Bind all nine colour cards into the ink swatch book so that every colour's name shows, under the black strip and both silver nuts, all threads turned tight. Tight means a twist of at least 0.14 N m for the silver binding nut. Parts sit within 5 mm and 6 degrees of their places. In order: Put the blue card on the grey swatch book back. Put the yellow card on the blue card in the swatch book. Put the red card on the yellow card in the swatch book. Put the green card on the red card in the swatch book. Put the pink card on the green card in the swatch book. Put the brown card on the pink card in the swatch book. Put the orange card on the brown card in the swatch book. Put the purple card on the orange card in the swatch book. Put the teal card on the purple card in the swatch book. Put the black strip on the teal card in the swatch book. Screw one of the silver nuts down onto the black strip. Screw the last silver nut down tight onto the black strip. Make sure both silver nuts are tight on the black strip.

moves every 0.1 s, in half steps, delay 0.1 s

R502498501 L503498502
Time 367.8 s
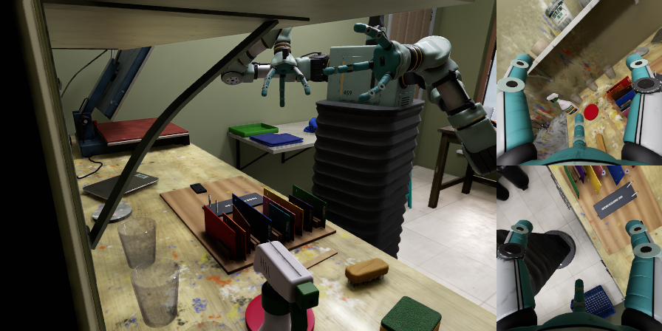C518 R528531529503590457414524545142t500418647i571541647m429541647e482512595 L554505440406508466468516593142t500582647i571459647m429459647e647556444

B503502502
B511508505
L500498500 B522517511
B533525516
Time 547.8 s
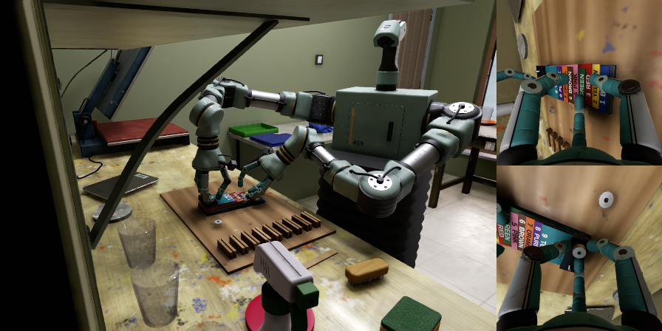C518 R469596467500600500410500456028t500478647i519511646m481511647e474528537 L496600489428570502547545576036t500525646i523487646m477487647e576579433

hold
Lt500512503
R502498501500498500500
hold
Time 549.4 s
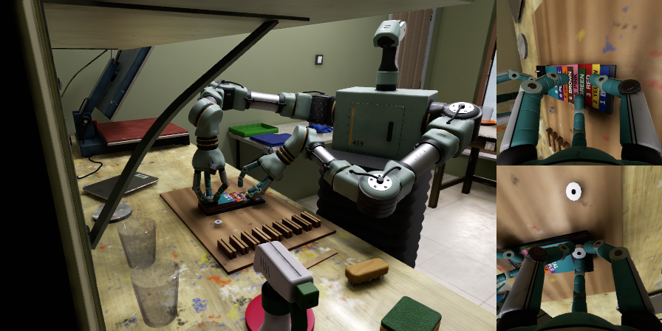C518 R469596467500600500407500537016t500484646i514508646m486509646e474530537 L496600489429570502547545576036t500526646i523487646m477487647e576579433

R502496501499658502500
R503496500499658502500i487495494
R503496500499658502500e496530495 Lt500511503
R503498500500660500500
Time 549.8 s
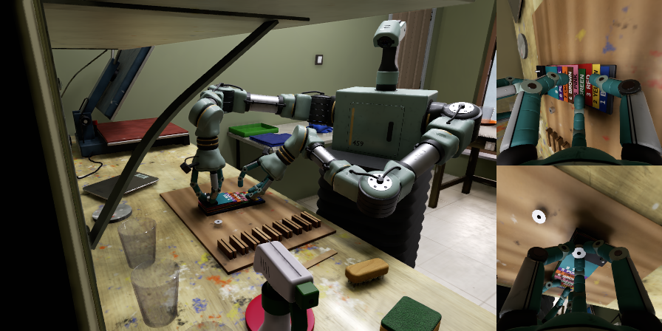C518 R469596467500600500468500595016t500484646i514508646m486509646e473533537 L496600489428570502547545576037t500526646i523487646m477486647e576579433

R503498500500660500500
R503496500500660500500
R503496500500658500500 Lm486502503
R503496500500658500500
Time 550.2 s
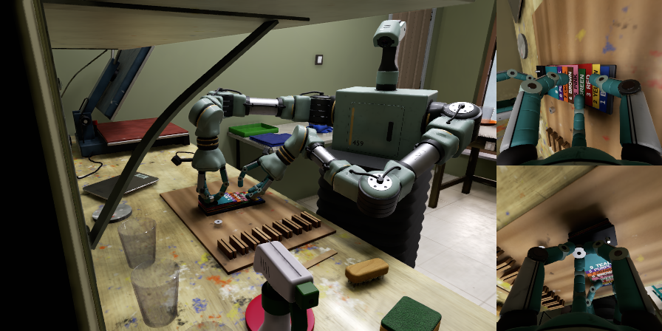C518 R469596467500600500552500586016t500484646i514508646m486509646e473538537 L496600489428570502547545576037t500526646i523487646m477486647e576579433

R503496500500658500500
R503498500500660500500
R503498500500660500500t500510495m510491493
R502498501500660500500
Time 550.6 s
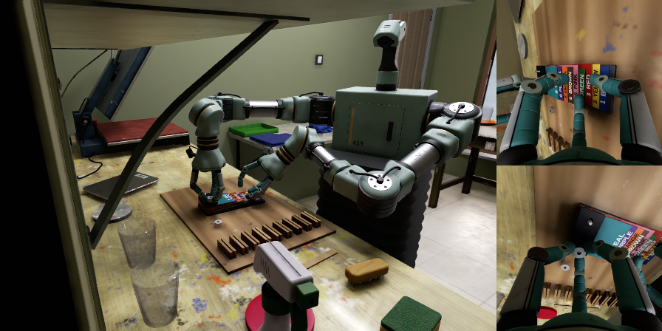C518 R469596467500600500599500516016t500484646i514508646m486508646e473542537 L496600489428570502547545576037t500526646i523487646m477486647e576579433

R502498501500658500500 Lm486503503
R500496500500658500500
R501496498500658500500 Lm486503502
R501496498500658500500
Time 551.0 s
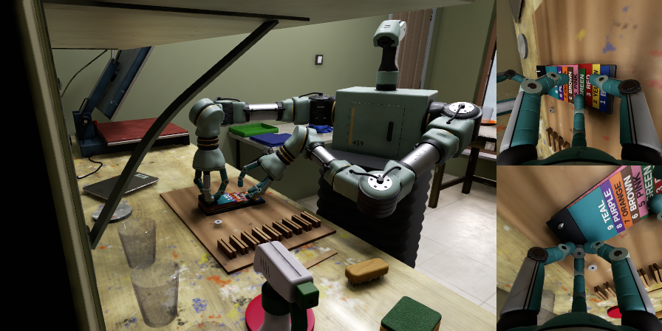C518 R469596467500600500576500435016t500484646i514508646m486508646e473546537 L496600489428570502547545576037t500526646i523487646m477486647e576579433

R501496498500658500500
R500496500500660500500
R500498500500652500500
R502496501500612500500 Lt500510502m487503502
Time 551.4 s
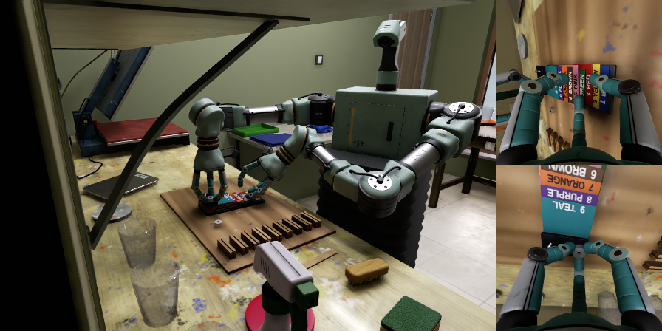C518 R469596467500600500500500400016t500484646i514508646m486508646e473550536 L496600489428570502547545576037t500526646i523487646m477486647e576579433

hold
R502496501 Lt500510503
hold
R502496501500502500500
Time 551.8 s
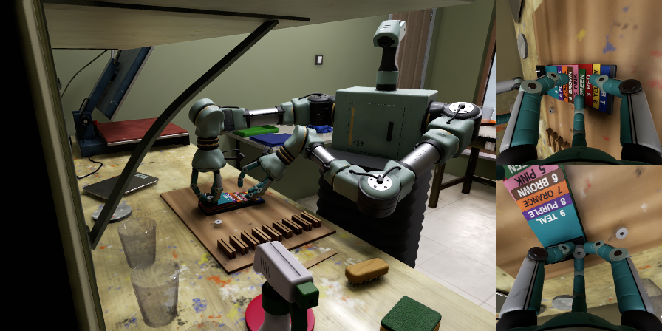C518 R469596467500600500463500407016t500484646i514508646m486508646e473553535 L496600489428570502547545576037t500526646i523487646m477486646e576579433

hold
Lm487504502
Rt500505498i494497497m505495497
R500496500500496500500t500499500i499500500m501500500
R500496500500490500500t500498500i501501500m499501500
R500496500500482500500t500497500i502501500m498501500 Lm487504502
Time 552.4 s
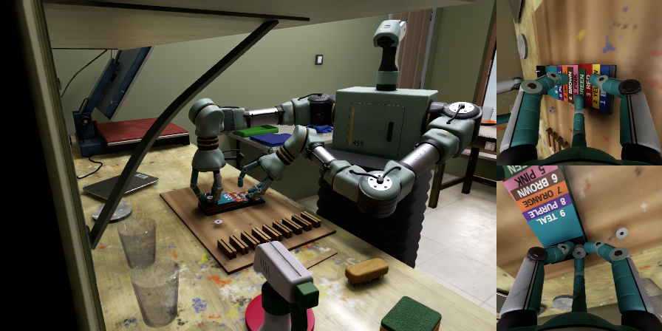C518 R469596467500600500463500407018t500483646i515509646m485509646e473553535 L496600489428570502547545576037t500526646i523487646m477486646e576579433

R503496500500454500500t500497500i503502500m497502500 Lm487504503
R503498500502412501500m497501500
R503498500502376501500t500498500i502501500m498501500
R502498501500354500500t500498500
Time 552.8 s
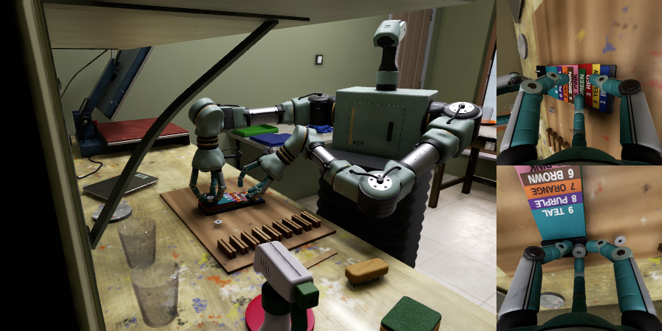C518 R469596467500600500492500400024t500480646i518510647m482510646e473552535 L496600489428570502547545576037t500526646i523487646m477486647e576579433

R502498501500344500500i501501500m499501500 Lm488504502
R502498501500342500500 Lt500509503
R500498500500340500500 Lm488505502
R501498498500340500500i501500500m499500501
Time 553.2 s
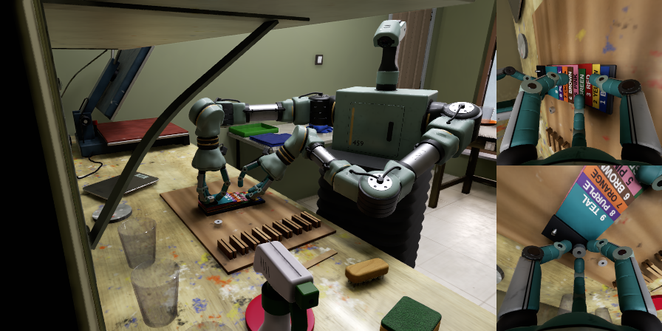C518 R469596467500600500569500427027t500478646i519511647m481511646e473547536 L496600489428570502547545576037t500526646i523487646m477486647e576579433

R500498500500340500500
R503498500500340500500
R502498501500342500500
R503498500500342500500
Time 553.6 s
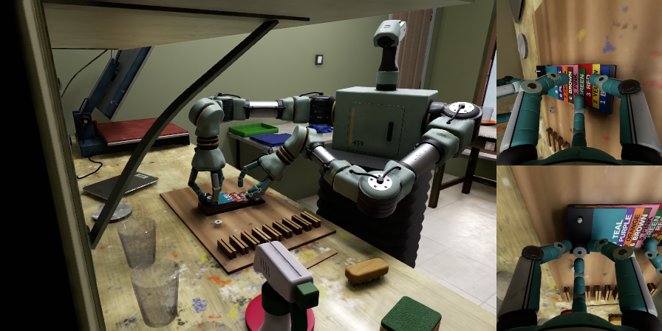C518 R469596467500600500600500506028t500478646i519511647m480511647e473542537 L496600489428570502547545576037t500526646i523487646m477486647e576579433

R502498501500342500500
R502498501500340500500
R502498501500340500500
R503498500500340500500
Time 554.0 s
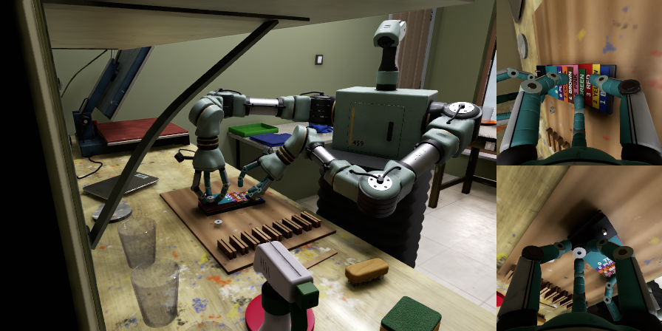C518 R469596467500600500560500580028t500478646i519511647m480511647e473538537 L496600489428570502547545576037t500526646i523487646m477486647e576579433

R501498498500340500500
R501498498500340500500
R502498501500340500500 Lt500509503
R502498501500340500500
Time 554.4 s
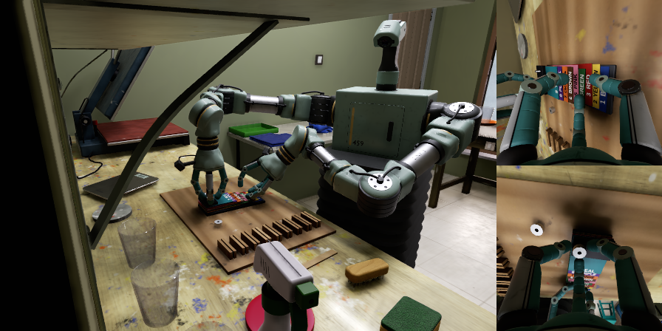C518 R469596467500600500477500597028t500478646i519511647m480511647e473535537 L496600489428570502547545576037t500526646i523487646m477486647e576579433

R502498501500340500500
R501498498500340500500
R500498500500342500500 Lm488506502
R500498500500342500500
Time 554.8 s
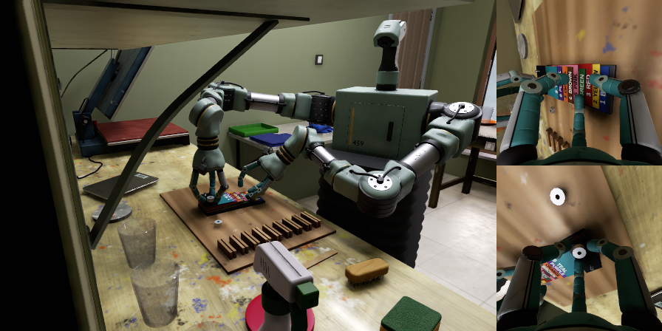C518 R469596467500600500411500545028t500478646i519511647m480511647e474531537 L496600489428570502547545576036t500526646i523487646m477486647e576579433

R502498501500342500500
R503498500500340500500
R503498500500366500500
R502498501500412500500
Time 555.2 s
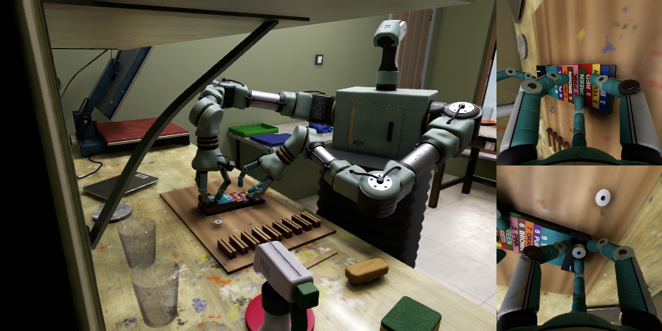C518 R469596467500600500408500461028t500478646i519511647m480511647e474529537 L496600489428570502547545576036t500526646i523487646m477486647e576579433

Lm489506501
hold
hold
Lt500509503
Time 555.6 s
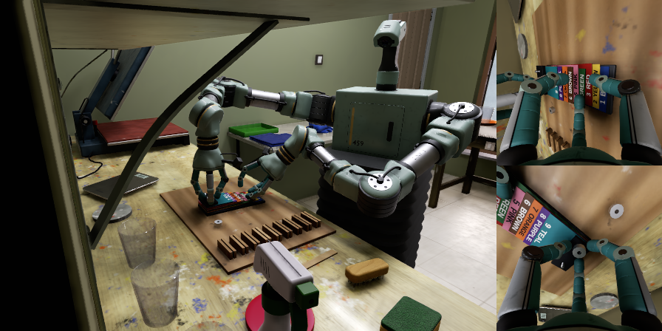C518 R469596467500600500422500438028t500478646i519511647m480511647e474528537 L496600489428570502547545576036t500526646i523487646m477487647e576579433

hold
Rt500505500i496498500m505497500
R501498498500504500500
R501498498500510500500t500505500i496498500m505497500
R503498500500522500500t500505500i496497500m505497499
R502498501500544500500t500499500i496497500
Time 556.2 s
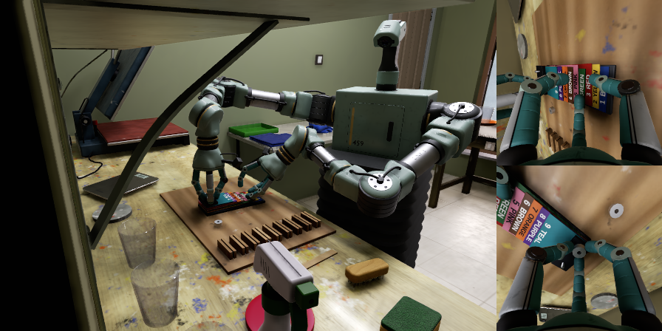C518 R469596467500600500421500439020t500482647i516509647m485509647e474528537 L496600489429570502547545576036t500525646i523487646m477486646e577579433

R502498501500582500500t500505497i494497497m507496496
R500498500500620500500t500512494i485492491m515491491
R502498501500644500500t500519490i478489485m522486485
R502498501500654500500i478490486m522486485
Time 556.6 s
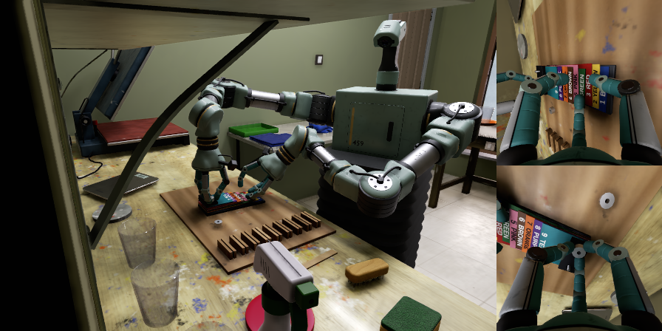C518 R469596467500600500404500471016t500483646i515507646m487509647e474529537 L496600489429570503547545576036t500525646i523487646m477486646e577579433

R502498501500658500500m521485485
R502496501500658500500 Lt500509502
R502496501500658500500i478492487 Lm489507502
R502496501500658500500
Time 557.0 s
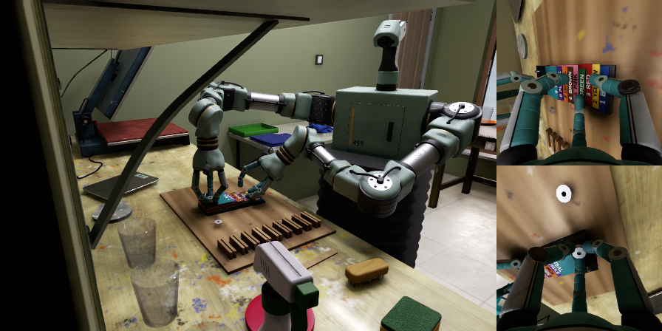C518 R469596467500600500415500552015t500485646i514506646m487509646e474532537 L496600489429570503547545576036t500525646i523487646m477487646e577579433

R503496500500658500500
R503496500500658500500 Lm489506502
R503496500500658500500 Lt500509503
R503496500500658500500 Lm488505502
